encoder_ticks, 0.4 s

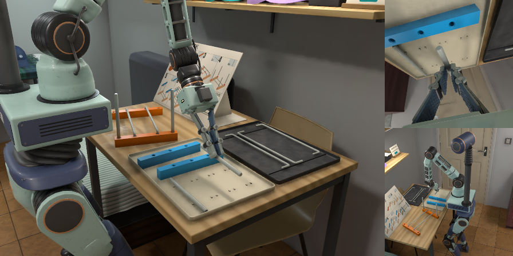R joints -6 39 -12 135 -78 31 -16, 346 -199 89, -4 -61 -79, 100 -3 -2, 11. Torso joints 397. Base. Camera -189 -873 498, 52 77 -37, 83 -56 0
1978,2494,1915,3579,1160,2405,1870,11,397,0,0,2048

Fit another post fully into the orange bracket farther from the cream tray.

2115,2333,2101,3565,1526,2459,1451,0,397,0,0,2048
